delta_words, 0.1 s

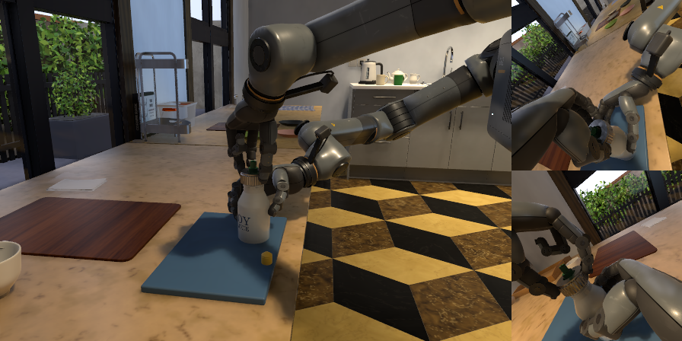R -5 243 661, -32 38 -87, -94 0 34, 52, tips 17 9 124, 26 77 125, 6 77 124, -15 74 121. L -2 174 655, -1 100 0, 45 0 -89, 39, tips 18 -18 123, 26 -72 124, 6 -73 125, -14 -43 57. Camera 313, 0 26 97, 100 0 0

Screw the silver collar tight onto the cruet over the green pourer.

R left 1 down 1 away 1 tipaway 0 close 15t501520498i499490499m500496499r500498500 L down 3 near 3 cw 20 tipright 1 close 15t501483496i499509499m500509498r500500500
